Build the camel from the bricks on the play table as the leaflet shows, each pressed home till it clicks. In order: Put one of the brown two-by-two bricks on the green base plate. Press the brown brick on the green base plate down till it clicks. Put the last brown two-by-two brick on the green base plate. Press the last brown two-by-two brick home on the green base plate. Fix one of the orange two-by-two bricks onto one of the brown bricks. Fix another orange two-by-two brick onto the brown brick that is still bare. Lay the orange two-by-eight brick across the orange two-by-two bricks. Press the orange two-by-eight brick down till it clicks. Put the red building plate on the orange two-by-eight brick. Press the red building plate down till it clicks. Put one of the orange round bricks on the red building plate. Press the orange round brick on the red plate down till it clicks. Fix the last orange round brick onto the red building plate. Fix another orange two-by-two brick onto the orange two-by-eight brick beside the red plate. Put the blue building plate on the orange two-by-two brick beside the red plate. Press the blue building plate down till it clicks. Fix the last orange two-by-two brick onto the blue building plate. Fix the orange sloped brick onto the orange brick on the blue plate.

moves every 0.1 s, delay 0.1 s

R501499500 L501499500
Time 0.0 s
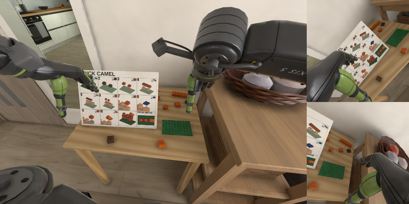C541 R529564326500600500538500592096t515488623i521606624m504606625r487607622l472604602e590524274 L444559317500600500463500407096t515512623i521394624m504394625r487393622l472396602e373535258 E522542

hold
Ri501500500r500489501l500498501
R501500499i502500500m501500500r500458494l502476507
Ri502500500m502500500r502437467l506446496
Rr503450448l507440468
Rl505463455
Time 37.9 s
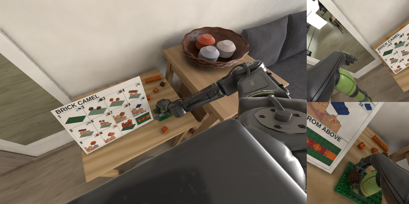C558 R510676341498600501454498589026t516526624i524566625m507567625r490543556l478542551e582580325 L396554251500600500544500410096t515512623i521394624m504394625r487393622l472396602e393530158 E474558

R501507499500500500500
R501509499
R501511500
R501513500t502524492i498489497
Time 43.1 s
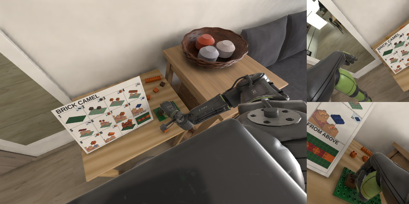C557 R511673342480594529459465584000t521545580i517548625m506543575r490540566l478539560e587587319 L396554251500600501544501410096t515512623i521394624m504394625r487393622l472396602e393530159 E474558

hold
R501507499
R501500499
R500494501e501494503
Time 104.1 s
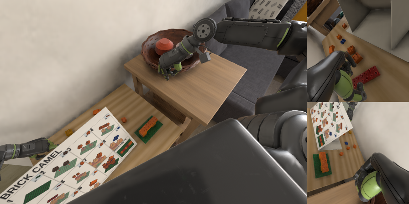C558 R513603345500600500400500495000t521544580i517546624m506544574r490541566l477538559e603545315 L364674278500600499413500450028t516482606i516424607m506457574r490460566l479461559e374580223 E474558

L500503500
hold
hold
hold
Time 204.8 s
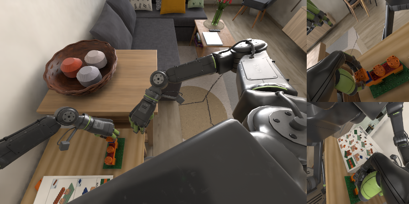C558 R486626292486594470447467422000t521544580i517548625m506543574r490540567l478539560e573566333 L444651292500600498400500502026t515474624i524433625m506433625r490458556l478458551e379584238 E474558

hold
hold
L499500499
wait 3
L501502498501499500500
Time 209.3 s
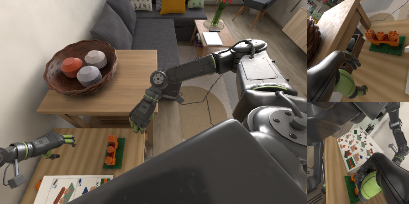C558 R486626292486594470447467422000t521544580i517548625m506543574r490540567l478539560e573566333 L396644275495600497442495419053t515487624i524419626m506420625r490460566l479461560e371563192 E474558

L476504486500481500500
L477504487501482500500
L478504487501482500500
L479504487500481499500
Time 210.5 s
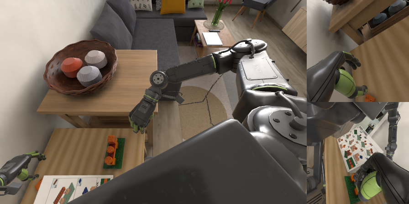C558 R486626292486594470447468422000t521544580i517548625m506543574r490540567l478539560e573566334 L370653258500600498524498403053t515487624i524419626m506420625r490460566l479461560e375553180 E474558

L490507487501481500500
L492507487500481500500
L493508487500481501500
L494509487500481501500
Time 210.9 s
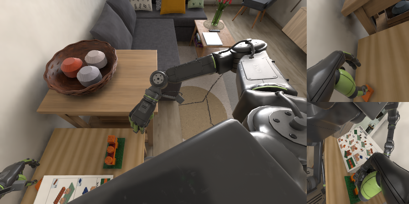C558 R486626292486594470447468422000t521544580i517548625m506543574r490540567l478539560e573566334 L366657253500600499551499414053t515487624i524419626m506420625r490460566l479461560e375554179 E474558

L494510487500481500500
L494512487500481500500
L494516487500482501500
L496519489500486501500
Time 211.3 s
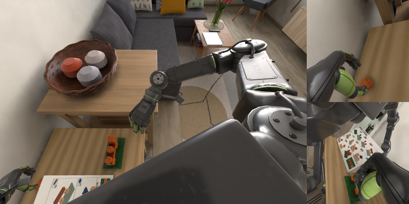C558 R486626292486594470447468422000t521544580i517548625m506543574r490540567l478539560e573566334 L362663247500600499573499432053t515487624i524419626m506420625r490460566l479461560e374557181 E474558

L498519492500490500500
L499511496500494500500
hold
L501499499500500501500
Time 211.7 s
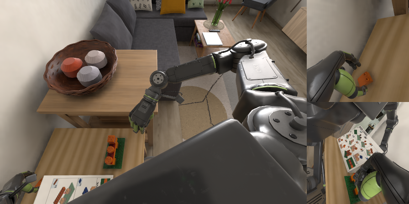C558 R486626292486594470447468422000t521544580i517548625m506543574r490540567l478539560e573566334 L362669245501600500580499439053t515487624i524419626m506420625r490460566l479461560e374561183 E474558

hold
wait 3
L502498500
hold
hold
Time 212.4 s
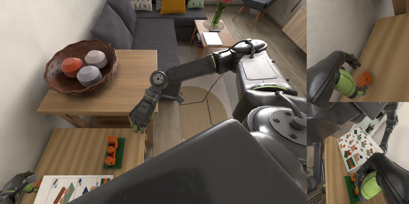C558 R486626292486594470447468422000t521544580i517548625m506543574r490540567l478539560e573566334 L362669245500600500579500439053t515487624i524419626m506420625r490460566l479461560e374561183 E474558

L501499500
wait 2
L500509500500499500500t500495500i500505500m500504501
L500519500
L501520499t500495500i500505500m500505500
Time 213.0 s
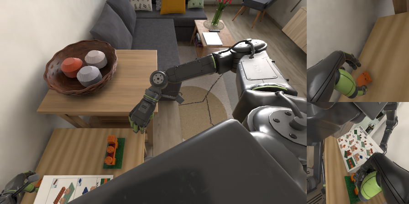C558 R486626292486594470447468422000t521544580i517548625m506543574r490540567l478539560e573566334 L361673245500600499580500440046t515484624i524423626m506423626r490460566l479461560e373564186 E474558

L501515499t500496500i500506500m500506500
L501508499t499496500i500506500m500505500
Lt499496500i500506500m500505500
Lt500496500i500506500m500505500
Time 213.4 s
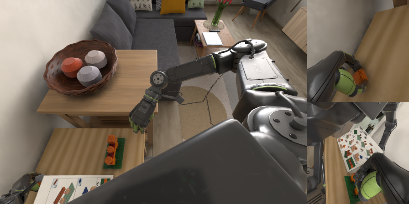C558 R486626292486594470447468422000t521544580i517548625m506543574r490540567l478539560e573566334 L361678245500600500580500440035t515479624i524430626m506429625r490460566l479461560e373568187 E474558

Lt500496500i500506500m500505500
Lt500496500i500506500m500505500
L501499500t500501500i500501500m500506500
Lt501494499i499504499m500503499
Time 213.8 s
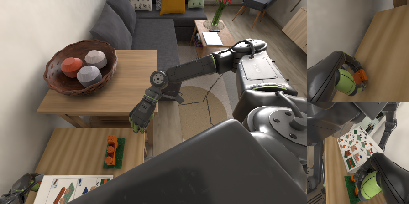C558 R486626292486594470447468422000t521544580i517548625m506543574r490540567l478539560e573566334 L361678245500600500580500440029t515478625i524435626m506434626r490460566l479461560e373568187 E474558

L501498500t502484496i499508497m500505497r500500497l500499498
L501494500t502474493i498511496m499508495l501500497
L501488500t502474492i498512496m499510495r500500497l501499497
L501482500t502475493i498513496m499511496r500500497l501499497
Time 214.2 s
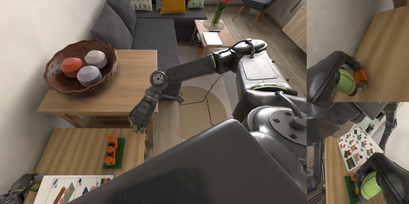C558 R486626292486594470447468422000t521544580i517548625m506543574r490540567l478539560e573566334 L361675245500600499580500440026t515476624i523435625m506435625r490460563l479461557e373566186 E474558

L501480500r500500497
L501486500r500500497l500500498
Lr500500497l500500498
hold
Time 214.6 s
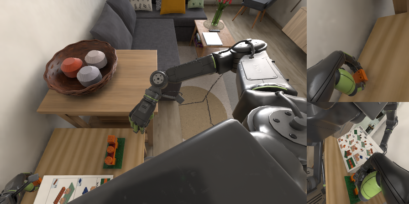C558 R486626292486594470447468422000t521544580i517548625m506543574r490540567l478539560e573566334 L361670245500600499580500440026t515476624i523435625m506435625r490460560l479460554e373562184 E474558

Lr500499497l500499498
L502498501500501500500
L506493512500507499500
L511488524499514497500r500499499l500499499
L514486530498517497500
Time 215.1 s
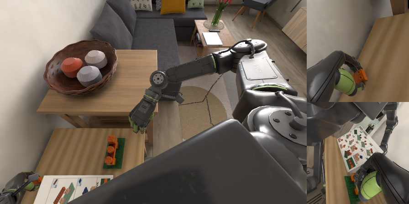C558 R486626292486594470447468422000t521544580i517548625m506543574r490540567l478539560e573566334 L363668249501600499575498434026t515476624i523435625m506435625r490459557l478459552e373562185 E474558

L515486530497518497500
L515486529497519497500r499499499
L516486528498519498500
L517487526498518499500
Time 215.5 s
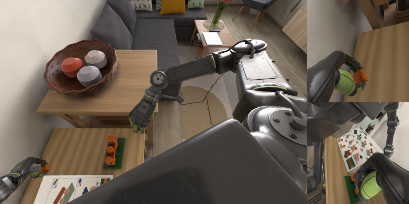C558 R486626292486594470447468422000t521544580i517548625m506543574r490540567l478539560e573566334 L369663262505600494554492416026t515476624i523435625m506435625r490458556l478458551e372563188 E474558

L517487525498518499500
L518488523498519499500
L519488521498519499500
L520489518498519499500
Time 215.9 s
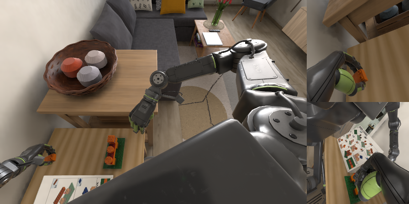C558 R486626292486594470447468422000t521544580i517548625m506543574r490540567l478539560e573566334 L376658272505599490532489406026t515476624i523435625m506435625r490458556l478458551e371564192 E474558

L520490515499519500500
L522491512500519500500
L524491510500518500500e498500513
L524492509500518500500e497497513
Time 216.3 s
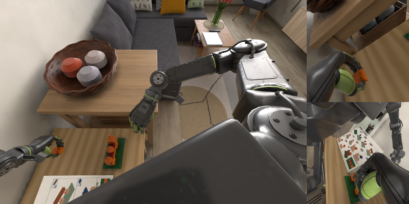C558 R486626292486594470447468422000t521544580i517548625m506543574r490540567l478539560e573566333 L386654279501599487500487401026t515476624i523435625m506435625r490458556l478458551e370565199 E474558

L524492508501519500500e498499512
L525492507501519500500
L524492506501518500500
L525493506501519499500
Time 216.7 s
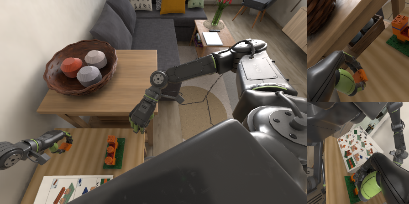C558 R486626292486594470447467422000t521544580i517548625m506543574r490540567l478539560e573566333 L396651283497599488472488405026t515476624i523435625m506435625r490458556l478458551e369564204 E474558

L525493505501519499500
L524493504501518500500
L525493504501518500500
L525493504501518499500
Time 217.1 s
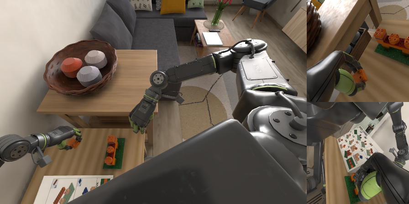C558 R486626292486594470447468422000t521544580i517548625m506543574r490540567l478539560e573566333 L406648285495599491446489416026t515476624i523435625m506435625r490458556l478458551e369565209 E474558

L525494503501518499500
L525494503501519499500
L525493503501519498500
L525493503501518498500
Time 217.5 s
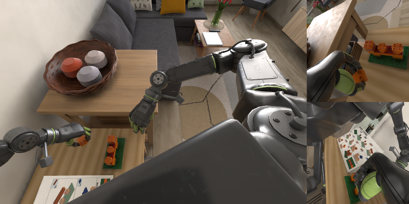C558 R486626292486594470447467422000t521544580i517548625m506543574r490540567l478539560e573566333 L417646287494600494424491435026t515476624i523435625m506435625r490458556l478458551e369567216 E474558

L525494503501518499500
L525494503501519499500
L525494503501519498500
L525494503500518498500e505502525
